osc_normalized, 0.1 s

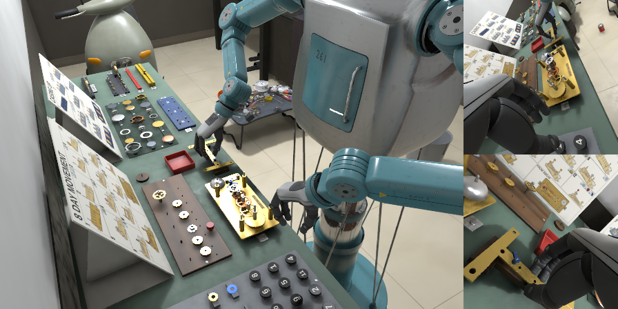R 353 -263 25, 4 0 -100, 100 -1 4, 12, tips 16 32 124, 24 59 125, 6 59 125. L 351 202 136, -1 0 -100, -37 93 0, 30, tips 15 -24 124, 24 -69 125, 6 -69 126. Base. Camera 692 640 717, -34 -73 -59, -89 45 -4

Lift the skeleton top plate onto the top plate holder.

[0.000, 0.000, 0.000, 0.000, 0.000, 0.000, 1.00, 0.000, 0.000, 0.000, 0.000, 0.000, 0.000, 0.000, 0.000, 0.000, 0.000, 0.000, 0.000, 0.000, 0.000, 0.000, 0.38, 0.000, 0.000, 0.000, 0.000, 0.000, 0.000, 0.000, 0.000, 0.000, 0.000, 0.000, 0.000]
